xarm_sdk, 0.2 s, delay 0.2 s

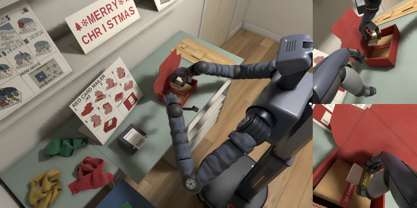R 574 -4 969, 10 1 -99, 99 9 11, 45, tips 15 15 124, 21 75 126, 3 76 126, -12 77 122, -28 71 109. L 479 191 1013, 17 -19 -97, -64 72 -26, 72, tips 15 -4 125, 24 -91 125, 7 -91 125, -10 -40 66, -21 -39 60. Base. Camera 82 852 2033, 37 -48 -79, -79 -61 0
right.set_servo_cartesian([574.1, -4.0, 969.3, 174.0, -0.3, 95.1])
right.set_gripper_position(400)
right.move_thumb(14.7, 15.2, 124.5)
right.move_index(21.0, 75.1, 125.9)
right.move_middle(3.4, 75.7, 125.8)
right.move_ring(-12.0, 76.6, 121.8)
right.move_little(-27.8, 71.3, 109.3)
left.set_servo_cartesian([478.8, 191.2, 1012.6, -164.8, 0.1, -138.5])
left.set_gripper_position(640)
left.move_thumb(14.8, -3.6, 124.7)
left.move_index(24.1, -90.8, 125.0)
left.move_middle(6.8, -91.1, 124.7)
left.move_ring(-9.7, -40.0, 65.9)
left.move_little(-21.4, -39.0, 59.6)
base.move(0.0, 0.0, 0.0)

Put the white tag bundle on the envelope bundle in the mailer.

right.set_servo_cartesian([575.0, -3.9, 950.4, 173.9, -0.3, 95.1])
right.set_gripper_position(267)
right.move_thumb(14.3, 33.6, 121.4)
right.move_index(20.9, 64.9, 124.4)
right.move_middle(3.4, 69.6, 124.6)
right.move_ring(-11.8, 74.4, 121.6)
right.move_little(-27.7, 71.2, 109.3)
left.set_servo_cartesian([478.3, 191.1, 1012.8, -164.8, 0.1, -138.5])
left.set_gripper_position(644)
left.move_thumb(14.8, -3.3, 124.6)
left.move_index(24.5, -90.6, 124.9)
left.move_middle(6.8, -91.2, 124.7)
left.move_ring(-9.8, -40.0, 65.6)
left.move_little(-21.2, -39.0, 59.6)
